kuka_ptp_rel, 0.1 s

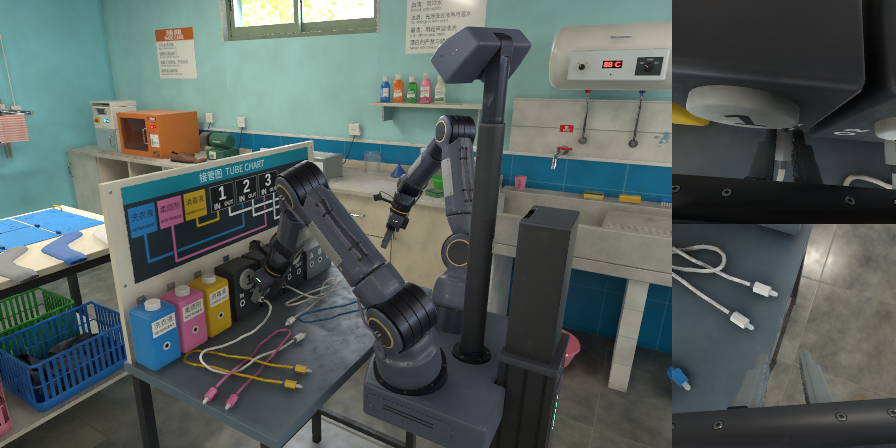R joints 2 16 -40 105 20 42 -78, 417 -426 117, 32 14 -94, 39 -92 0, 30. L joints -20 51 2 93 -76 30 82, 598 40 59, 55 1 -83, 1 -100 0, 14. Torso joints 515. Base. Camera -292 976 691, 52 -80 -31, -84 -54 -1

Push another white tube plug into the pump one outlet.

L: PTP_REL {A1 -0.08, A2 0.16, A3 -0.17, A4 -0.23, A5 -0.23, A6 -0.06, A7 0.16}
L: GRIP(0.0)
